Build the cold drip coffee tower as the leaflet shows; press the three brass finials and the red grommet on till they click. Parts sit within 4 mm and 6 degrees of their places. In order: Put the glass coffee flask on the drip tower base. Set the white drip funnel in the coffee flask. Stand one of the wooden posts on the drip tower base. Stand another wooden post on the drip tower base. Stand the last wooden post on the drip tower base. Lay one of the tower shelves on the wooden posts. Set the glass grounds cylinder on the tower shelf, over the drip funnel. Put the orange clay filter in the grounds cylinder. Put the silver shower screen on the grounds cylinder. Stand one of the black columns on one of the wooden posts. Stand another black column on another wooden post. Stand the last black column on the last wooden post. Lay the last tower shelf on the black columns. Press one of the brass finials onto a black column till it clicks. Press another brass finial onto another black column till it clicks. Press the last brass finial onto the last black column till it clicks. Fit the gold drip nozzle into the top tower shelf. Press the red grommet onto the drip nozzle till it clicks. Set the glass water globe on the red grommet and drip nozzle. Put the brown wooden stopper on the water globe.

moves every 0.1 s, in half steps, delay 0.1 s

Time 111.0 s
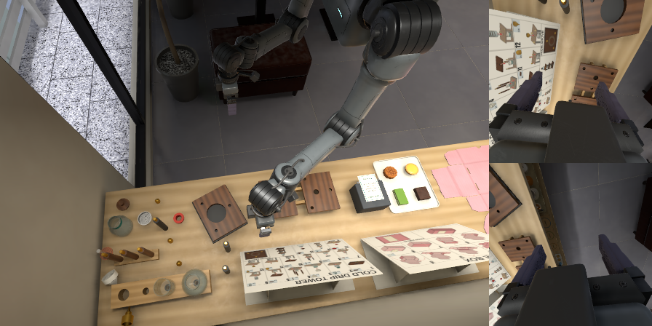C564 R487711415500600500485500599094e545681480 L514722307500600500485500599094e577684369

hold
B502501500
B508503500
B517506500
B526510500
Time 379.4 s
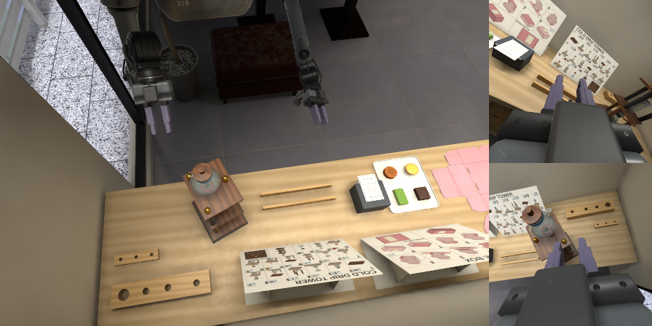C564 R443664352511570430401500485028e404697433 L576728403516513402413455479026e544677532

hold
hold
hold
hold
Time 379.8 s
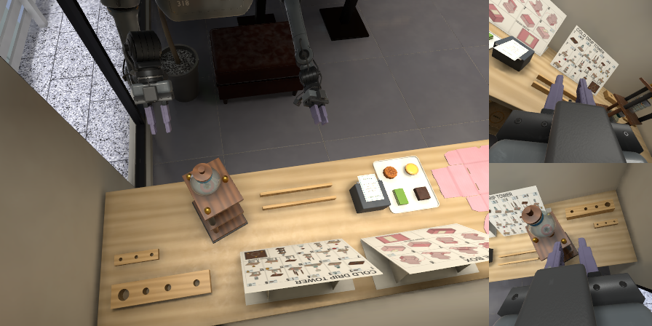C564 R443664352511570430401500485028e404697433 L576728403517513402413455479026e544677532

hold
hold
hold
hold
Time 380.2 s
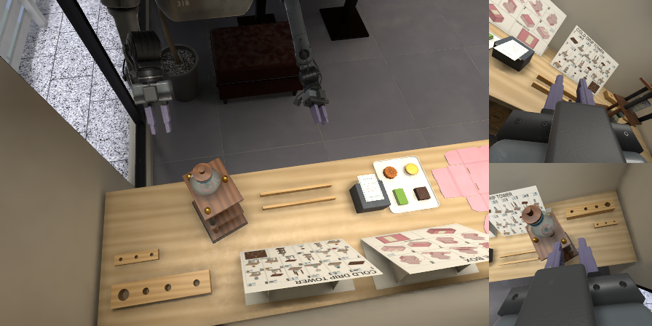C564 R443664352511571430401500485028e404697433 L576728403517513402413455479026e544677532

done
